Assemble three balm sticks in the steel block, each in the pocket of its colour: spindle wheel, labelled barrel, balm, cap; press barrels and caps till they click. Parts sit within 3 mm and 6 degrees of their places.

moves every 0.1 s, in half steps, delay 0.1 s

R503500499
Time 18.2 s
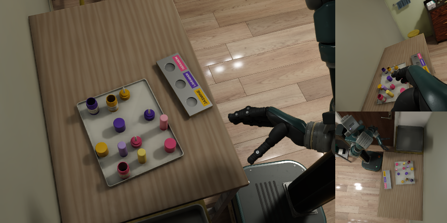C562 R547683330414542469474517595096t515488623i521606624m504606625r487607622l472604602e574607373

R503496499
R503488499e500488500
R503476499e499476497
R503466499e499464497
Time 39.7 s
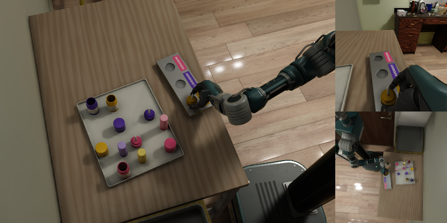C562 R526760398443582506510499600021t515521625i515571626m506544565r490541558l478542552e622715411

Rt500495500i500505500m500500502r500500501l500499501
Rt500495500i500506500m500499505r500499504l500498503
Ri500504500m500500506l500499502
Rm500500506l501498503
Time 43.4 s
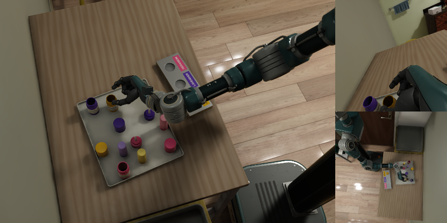C562 R462747393414550493492500600025t515519624i515575625m506544574r490540566l478539559e581709402

R494530498
R503516499
hold
hold
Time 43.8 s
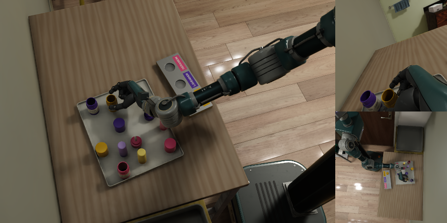C562 R460753393414550493492500600026t515518625i515575626m506544574r490540566l478539559e578708398

hold
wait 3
R503496499
hold
hold
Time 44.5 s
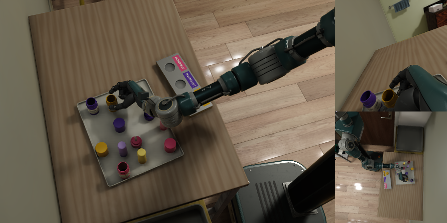C562 R460752393414550493492500600026t515518625i515575626m506544574r490540566l478539559e578708398

hold
Rt500506500i500494500
hold
Rt500506500i500494500
Rt500505500i500494500
Rt500505500i500494500
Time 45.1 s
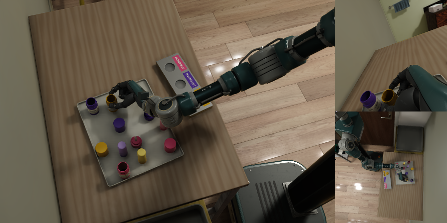C562 R460752393414550493492500600018t515524625i515570626m506544574r490540566l478539559e578708398

Rt500502499i500497499
Rt500506498i501494498m500500498r500500498l501500499
Rt500508498i501492498m500500497r500500497l501500497
R503488499m500500497r500500497
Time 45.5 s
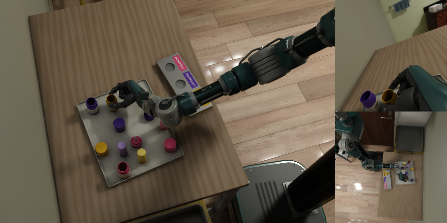C562 R460752393414550493492500600016t515525624i515567625m506544573r490540565l479539559e578708398

R505468498m500500497r500500497l500500497
R522452500m500500497r500500497
R549440503m500500497r500500497l500500498e542512539
R574442505m500500497r500500497l500501498e561516547
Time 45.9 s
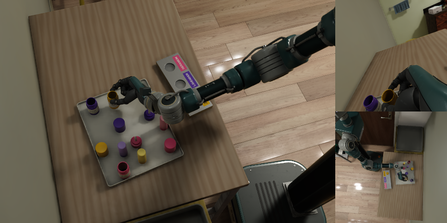C562 R463745393414550493492500600015t515525624i515567626m506544569r490540561l479539555e581709401

R591456505e572518545
R599472506t501508498m500500497r500501498l500501498e578516543
R604480506e580510542
R604484506e583504541
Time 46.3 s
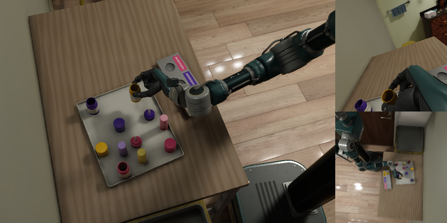C562 R482736395414551493492500600015t515525624i515567626m507544566r490540559l478541553e596713411

R604486506t501507499m500501499r499501499e582500538
R605486509e582494536
R605484509e582488536
R603484508e581484534
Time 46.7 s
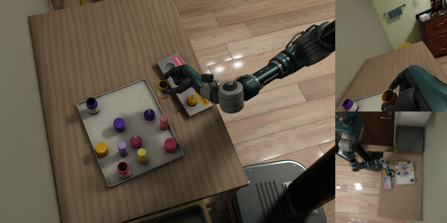C562 R505733397414550494492499600016t515525624i515567626m507545564r490541558l478541552e614713419

R599486506e578480532
R580494505e565480527
R555506503e545484516
R530510501e525490508
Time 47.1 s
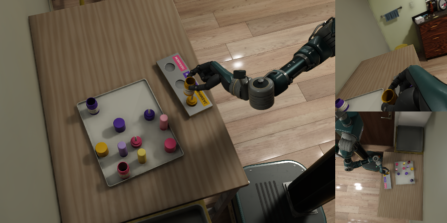C562 R524731398414550494492499600016t515525624i515567626m507545564r490541558l478541552e631709426

R512506498
hold
hold
R501500498
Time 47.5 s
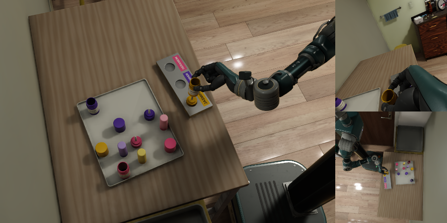C562 R527732399414550494492499600016t515525624i515567626m507545564r490541558l478541552e634707427

hold
R501502498
hold
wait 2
R501506498
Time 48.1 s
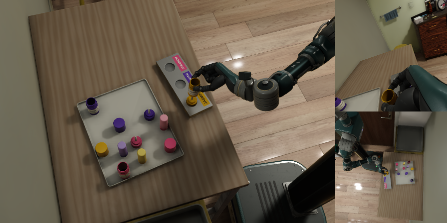C562 R527733399414550494492499600016t515525624i515567626m507545564r490541558l478541552e634708426

R500516500
R500524500
R501528498
R501532498
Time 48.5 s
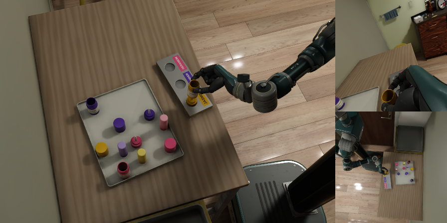C562 R526737399414550494492499600016t515525624i515567626m507545564r490541558l478541552e635708426

R501532498e496502498
R501524498e496500500
R501518498e497500501
R502514496
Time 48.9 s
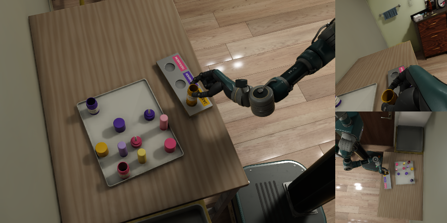C562 R526743399414550494492499600016t515525624i515567626m507545564r490541558l478541552e634708425

R503510497
R503504499
hold
R501502498
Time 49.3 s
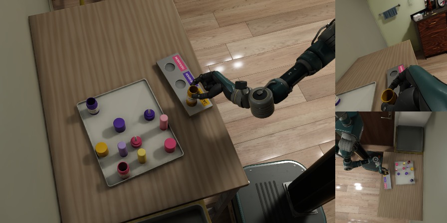C562 R526744399414550494492499600016t516525624i515567626m507545564r490541558l478541552e634708425

hold
R501502498t499511497i501489497r500501500
Rt500522494i503479493m500499501r500501501l500500501
Rt502533487i506468486r500501500
R502506496t503536485i507466484m500500499r500501499l500501499
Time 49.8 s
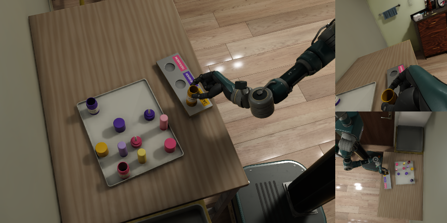C562 R526744399414550494492499600014t516526624i515567625m507544565r490542558l478541553e634708425

R503512497i507465484r500501498
R504520495
R505528493m500501499
R507532494t500535485
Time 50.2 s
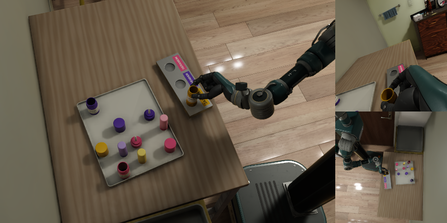C562 R527746399413549494492499600013t518527624i515566625m507545564r490543557l478542552e634709424

R507536494t501535485m500500499
R506536492
R503530493
hold
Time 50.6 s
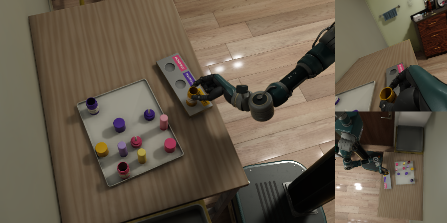C562 R527747398412548494492498600013t521527624i516567625m507545563r490543556l478542552e634709423

R504522495
R502512496
R499504497
R501504498
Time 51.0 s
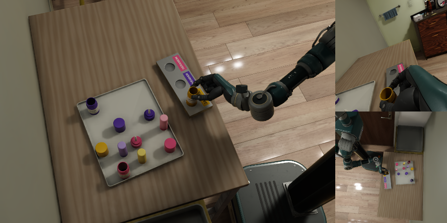C562 R527747399413549494492498600013t520527624i516567625m507545563r490543556l478542552e635709423

hold
hold
R501502498t500527490i505473490
R501498498t500510498i502490498
Rt500499500i499500500e495496507
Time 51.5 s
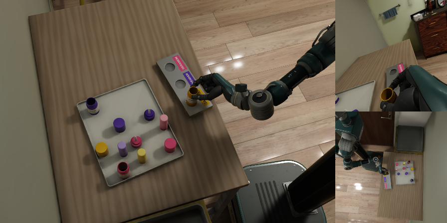C562 R527747398413550494492499600014t519527624i517567625m507545563r490543556l478542552e635709423

Rt500499500i496501499
Rt500499499i498501499
Rt500498500i499501500
Rt499494500i499505500m500499502r500499501l500499501
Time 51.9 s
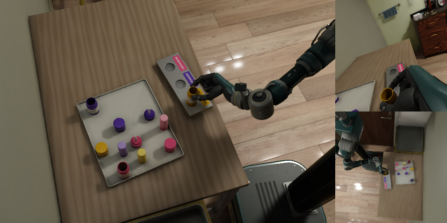C562 R527747399414550494492499600017t519525624i515569625m507545563r490543556l478542552e634709424

Rt498491500i500509500m500499506r500498504
R501498498t497494500i500506500m500498507l501497503
Rt497497500m500499507r500497504l501498506
Rt498500500m500500505r500499505
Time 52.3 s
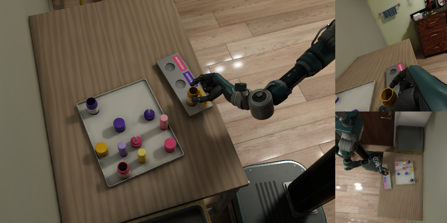C562 R527747398414550494492499600028t518517624i515577625m507543568r490541560l478540553e634709424

Rm500501504
Rr500501503l501500502
hold
hold
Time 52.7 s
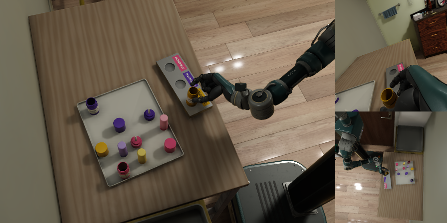C562 R527746399414550494492499600028t516517624i515577625m507544574r490540565l479539559e634709424

R500480496t499500500r500500501
R494460489
R478452465501496498500
R460454440500494496500e457522469
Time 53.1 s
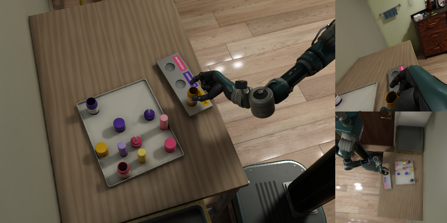C562 R525740395414551493491499600028t515517624i515577625m507544574r490540566l479539559e633710423

R448474422500492496500e442528452
R443498414502492496500e438528442
R440510410502492496500e436524435
R442512411500490496500e436518435
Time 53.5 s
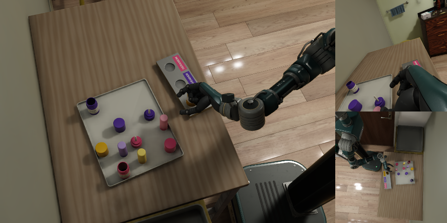C562 R512738377416554488486499599028t515517624i515577625m507544574r490540566l479539559e619716410

R443514412500490496500e438512435
R443512412502490496500e438506435
R445512414502490496500e438502435
R449512420500492496500e443496440
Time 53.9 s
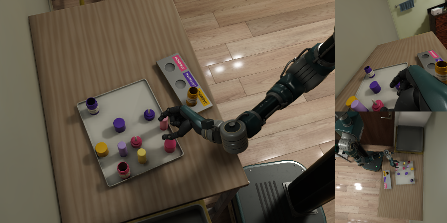C562 R499741358419556483479499598028t515517624i515577625m507544574r490540566l479539559e605717395

R461508436499494497500
R474504457501496498500
R489502478
R499500493500498500500
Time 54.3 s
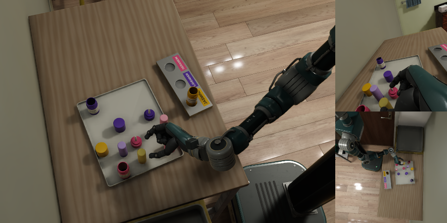C562 R492743348421558480476500597028t515517624i515577625m507544574r490540566l479539559e598716387

hold
hold
hold
R485512494t500503500i500497500
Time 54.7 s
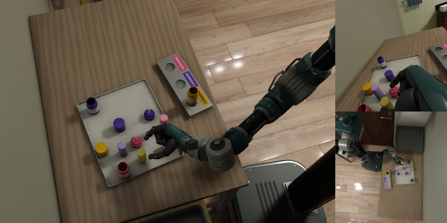C562 R492743348421558480475500597028t515517624i515577625m507544574r490540566l479539559e598716388

R472528490t500504500i500496500
R475538492t501515497i502485497m500500498r500500498l500501499
R487538495t500501500i500499500m499500500r500501500l500501500
R496524498t501510498i501490498m500500499r500500499l500500499
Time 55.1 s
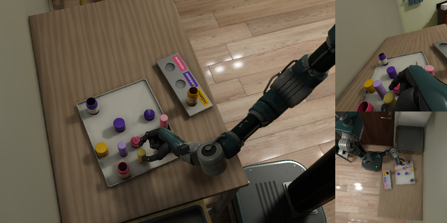C562 R487749347421558480475500597014t515526623i516567624m507544573r490540565l479539559e595715385

R501506498t500495501i499506501m500500501r500500501l500500501
Rm500500501
Rt499493501i499507501
Rt500497501i500502501
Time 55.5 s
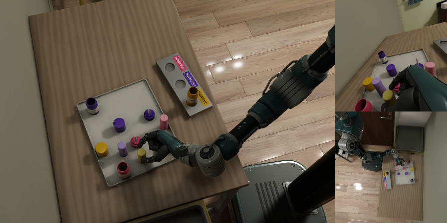C562 R487751346421558480475500597020t515523624i515572625m506544574r490540566l479539559e594715384

hold
hold
R503498499
hold
R503498499
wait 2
Rt500506500i500493500
hold
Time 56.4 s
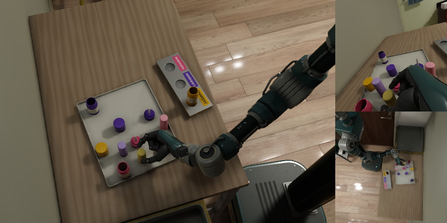C562 R487751346421558480475500597022t515521625i515573626m506544574r490540566l479539560e594715384

Rt500506500i500493500
Rt500505500i500493500
Rt500505500i500493500
Rt500503499i500495498
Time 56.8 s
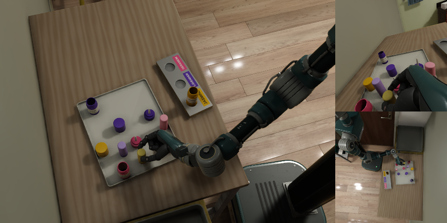C562 R487751346421558480475500597012t515527625i515565626m506544574r490540566l479539560e594715384

Rt500509497i501490496m500500498r500500498l500500498
Rt501516495i502485494m500500497r500500497
R503488499t501518495i502485495m500500497r500500497l501500497
R504468502m500500497r500500497
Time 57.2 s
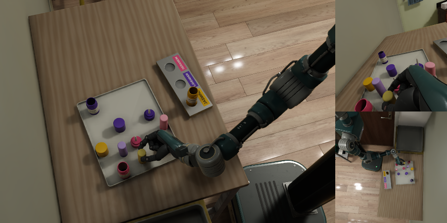C562 R487751346421558480475500597011t515527624i515563625m506544572r490540564l478539558e594715384

R511446511m500500497r500500497l501501498e505504519
R525430528500502500500m500500497r500500497l501501498e516506535
R539430546
R551442564500504500500m500500497r500501497l500500498e534504564
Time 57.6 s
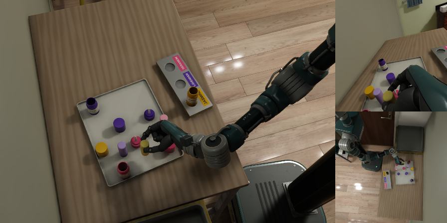C562 R490738351421558480476500597011t515528624i515563625m506544568r490540560l479540555e596716388

R558458574e540500575
R561470577501504503500m500500497r500501497l500500498e549498574
R563476578499504502500e557494571
R565478579500504500500m500500497r499501498l500501498e559488572
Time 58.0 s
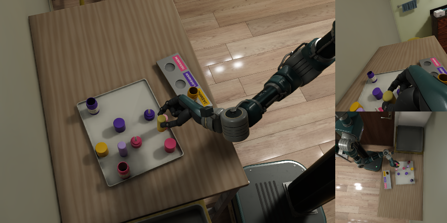C562 R503730368420558482478500598011t515528624i515563625m506544565r490541557l479540553e606716403

R564480581502506501500e561482573
R564482581e561476573
R562482580500504500500e563470574
R559482576500504500500e562462571
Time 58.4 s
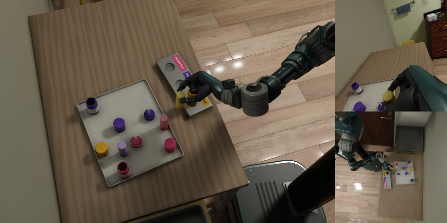C562 R517726386420558485481500598011t515528624i515563625m507544563r490542556l478541551e620712419

R550490562500504500500e552462558
R537504541
R519510521
R506506507
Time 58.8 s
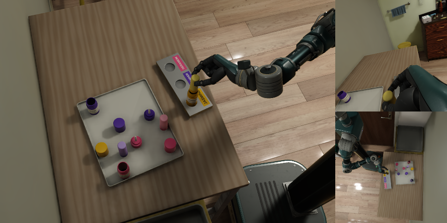C562 R526725398419558486483500599011t515528624i515563625m507544563r490542556l478541551e631705432

hold
R501500498500502500500
hold
hold
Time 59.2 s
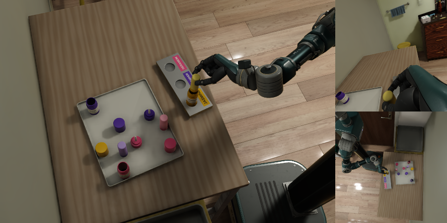C562 R527725399419558487484500599011t515528624i515563625m507544563r490542556l478541551e632704433

R501502498
R500506500
R500510500
R501510498
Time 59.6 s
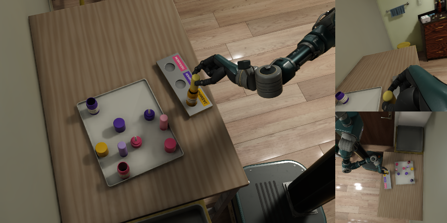C562 R526726399419558487484500599011t515528624i515563625m507544563r490542556l478541551e632704432

R502510496
R501510498
R503510499
R503508499
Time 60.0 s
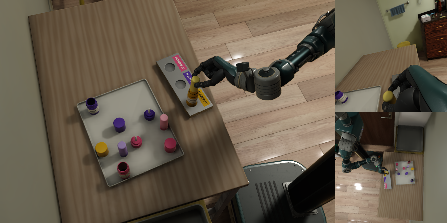C562 R526728399419557487484500599011t515528624i515563625m507544563r490542556l478541551e633705432

R501508498
R501510498
hold
hold
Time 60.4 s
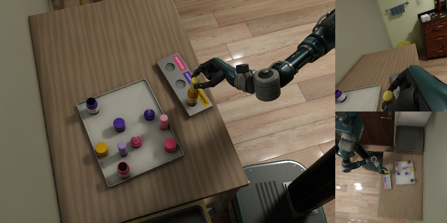C562 R526731399419557487484500599011t515528624i515563625m507544563r490542556l478541551e633705431

hold
R501504498t503524491i504479492m500501500r500501500
R501510498t503529489i505475490e497496507
R503518497i505474489
R503526499i504473489
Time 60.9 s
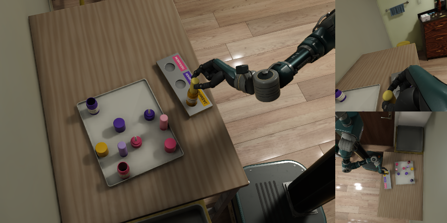C562 R526732399419557487484500599010t516529624i516563625m507545563r490542556l478541551e633705432

R502532496
R502532496
R501532498
R503532499
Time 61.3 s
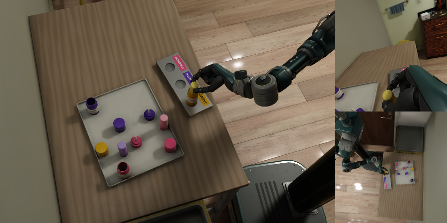C562 R527738399419557487484500599010t516529624i518563626m507545563r490543556l478541551e634705430

R503528499e497502501
R503524499
R501514498
R502508496
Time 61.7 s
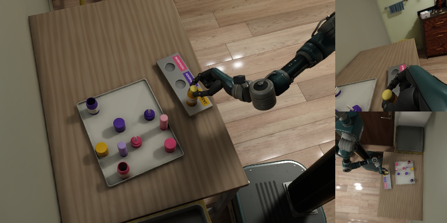C562 R527743399419557487484500599010t517530624i519564626m507545563r490543556l478541551e634706430

R501504498
R498500499
R499498497
hold
